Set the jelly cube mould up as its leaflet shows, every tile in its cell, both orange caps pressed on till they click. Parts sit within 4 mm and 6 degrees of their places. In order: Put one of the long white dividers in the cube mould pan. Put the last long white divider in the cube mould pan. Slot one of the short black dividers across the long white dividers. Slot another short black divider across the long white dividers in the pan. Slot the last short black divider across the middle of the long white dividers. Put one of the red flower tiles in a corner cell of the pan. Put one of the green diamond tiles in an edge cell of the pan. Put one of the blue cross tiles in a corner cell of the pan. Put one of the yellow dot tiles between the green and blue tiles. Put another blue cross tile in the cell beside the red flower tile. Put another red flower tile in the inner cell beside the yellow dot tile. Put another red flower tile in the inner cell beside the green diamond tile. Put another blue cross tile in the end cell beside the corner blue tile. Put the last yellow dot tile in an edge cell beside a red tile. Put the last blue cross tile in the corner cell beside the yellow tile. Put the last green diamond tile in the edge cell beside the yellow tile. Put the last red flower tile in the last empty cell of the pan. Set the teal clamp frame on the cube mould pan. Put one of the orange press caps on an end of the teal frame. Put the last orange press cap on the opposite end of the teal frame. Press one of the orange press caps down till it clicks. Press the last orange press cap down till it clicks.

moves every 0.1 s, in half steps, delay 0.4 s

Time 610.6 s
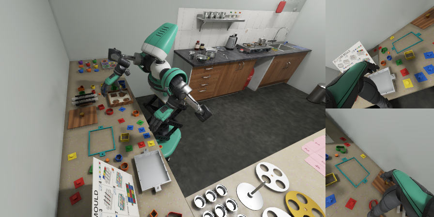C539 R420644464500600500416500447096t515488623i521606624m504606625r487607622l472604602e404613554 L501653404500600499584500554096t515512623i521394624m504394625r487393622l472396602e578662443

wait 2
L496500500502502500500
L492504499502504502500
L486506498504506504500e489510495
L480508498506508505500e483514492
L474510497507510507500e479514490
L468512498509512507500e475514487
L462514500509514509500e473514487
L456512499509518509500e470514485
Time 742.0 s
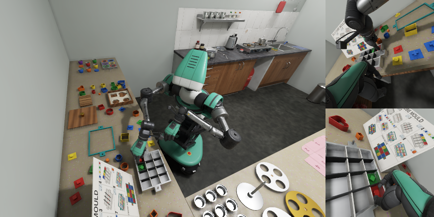C539 R475702376498600499456498410014t514527624i515568625m506544564r490543557l478541551e476660484 L518695412500600500567500574015t515474625i515432626m506456574r490460566l479461560e609667393

R484472532t500504500i500497500m500501503r500500505
R474478557500504500500t500508499m500500501r500500502e448484553
R465482581500506498500t499502500i500499500m500500501e436484571
R459482594500506498500t499501500i500499500e435490583
R459480600500506500500t500504499i501495499m500500499r500500499e442490588
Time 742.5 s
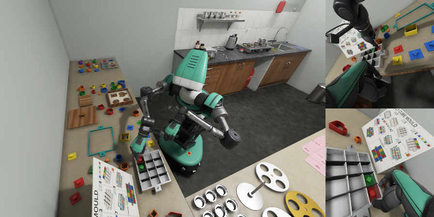C539 R475695378498600499455498411025t516518625i515573625m506543573r490540564l478539558e476657484 L519695412500600500567500574015t515474625i515432626m506456574r490460566l479461560e609667393

R459482600502506500500t500499500i500499500m500500501r499500500
R457480600502506498500t500504499i500496499m500501500
R457482600502506498500t500499500i500502500m500500501r500500501
R457482600502506498500t500504500i500497500m500500499r501500500 L496498504
R457480600502506498500t501507499i501493499m500500497r500500497l501501498e482494593 L483498510
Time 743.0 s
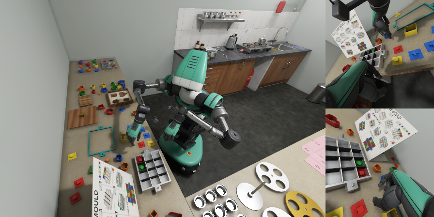C539 R465690401498600498451497413016t515525624i516569625m506543573r490540565l478539559e460654504 L518695412500600500567500574015t515474625i515432626m506456574r490460566l479461560e609668393

R457480600502508498500t501509498i501491498m500500497r500500497l501501497 L464498518500502500500
R457480600502508498500t499496501i499503501m500500502r500500501l500500501 L436498531
R457484600502506498500t499493501m500500502r500500502l500500502 L413500543
R457482600502506500500m500500502l500500502 L402500550
R457482600502506500500m500500501r500500501l500500501 L400500551498502500500e390490528
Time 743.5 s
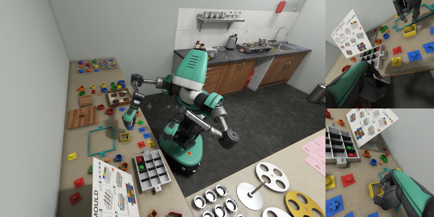C539 R453685428499600498446498416010t516529623i516564624m506544572r490540564l479539558e451654530 L516695413500600500567500574015t515474625i515432626m506456574r490460566l479461560e607667393

R457480600502506498500 L400498549e395486537
R459480600502506498500 L400498549e403488544
R459480598500506500500 L398498551e408488552
R459480598500506498500 L398498551500502504500e413488559
R457480598502506498500 L398498549e420488566
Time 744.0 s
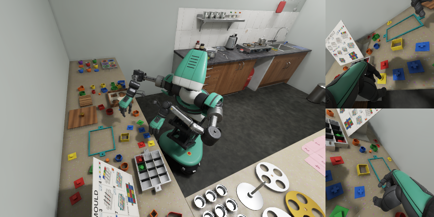C539 R441680455499600499440499420017t515524624i515569626m506543574r490540566l479539559e451656555 L491695425501600500568499573015t515474625i515432626m506456574r490460566l479461560e580666397

R459482598502506500500 L400502547500502502500e426482572
R461482594502506500500 L404508546e433466577
R465484583502506498500 L417516541e446464573
R473486559 L441520528e464482554
R486494537500502500500 L464522514
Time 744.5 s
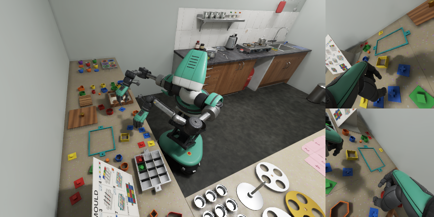C539 R430675483500600499436499423017t515524624i515569626m506543574r490540566l478539560e460660577 L463695439501600500569499572015t515474625i515432626m506456574r490460566l479461560e555663412

R494496513 L485514504
R500498502
hold
hold
L504514500
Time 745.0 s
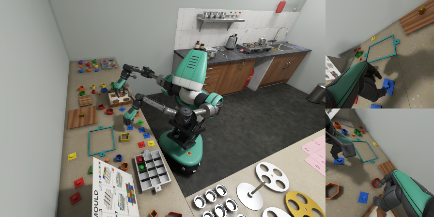C539 R422672500500600499433499426017t515524624i515569626m506543574r490540566l478539560e467663588 L446700447501600500569499572015t515474625i515432626m506456574r490460566l479461560e542658429

L506530503
L504536500
L502532500
L502518500
hold
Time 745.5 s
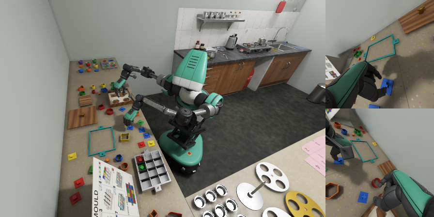C539 R422672500500600500433500426017t515524624i515569626m506543574r490540566l478539560e467663588 L447702448500600500569500572015t515474625i515432626m506456574r490460566l479461560e542659429

hold
Lt500496500i500504500
Lt500493500i500506500
Li500506500
Lt500494500i500506500
Lt500495500i500506500
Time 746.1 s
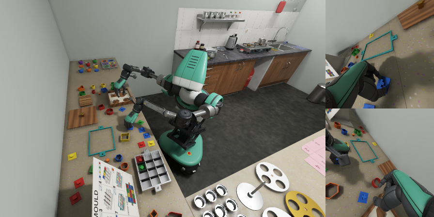C539 R422672500500600500433500426017t515524624i515569626m506543574r490540566l478539560e467663588 L447708448500600500569500572015t515474625i515432626m506456574r490460566l479461560e542662428

Lt500496499i500505499
Lt501492497i502509497m500500498r500500498l500500498
Lt501488496i502512495m500500497r500500497
R498500502 L500498500t501488496l501500497
R488504503502500502500 L500484500t501487496i502512496m500500497r500500497
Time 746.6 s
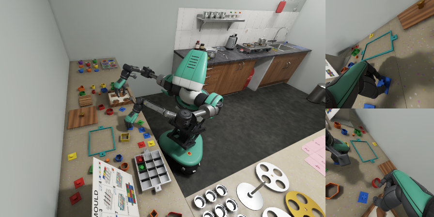C539 R422672500500600500433500426017t515524624i515569626m506543574r490540566l478539560e467663588 L447707448500600500569500572006t515468625i515438627m506456574r490460566l479461560e542662428

R472510503504500502500 L500466498m500500497r500500497l501499497
R445520504506498505500 L506444487500502500500m500500497
R421530507507498509500 L510432467500504500500m500500497r500500497l500500498e518456480
R407534508507498511500 L517446439500506502500m500500497r500500497l500500498e532454461
R402536509509498511500 L523470416500508502500e544474446
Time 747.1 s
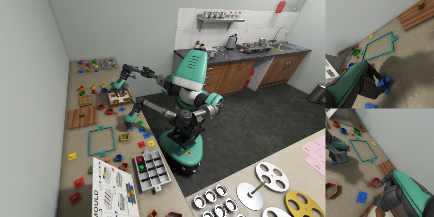C539 R420673500499600500433500426017t515524624i515569626m506543574r490540566l478539560e467663588 L447705448500600500569500572004t515467624i516440625m506456571r490460563l479461557e542661428

R402538509509498511500 L528490407502508500500m500500497r500499497l500499498e547496443
R403538507509498511500 L526496412502508500500e546506449
R400538509509498513500 L519500436502506500500m500500497l500499498e534506464
R400536511509498513500 L513498459500504500500
R404536512509498511500 L506498481m500499498r499499499l500499499
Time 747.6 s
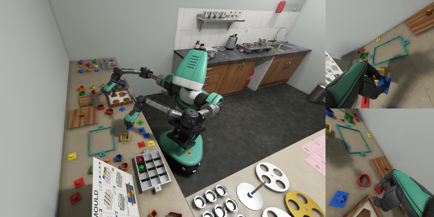C539 R397682502492599508434501425017t515524624i515569626m506543574r490540566l478539560e463662582 L451693433499600500573501568004t515467624i516440626m506456567r490460559l479460553e548653420

R413532509507498511500e479496453
R433524505505498511500e484494462 L500500500
R457512503503498508500 Lr500498499
R482506502
R496500502
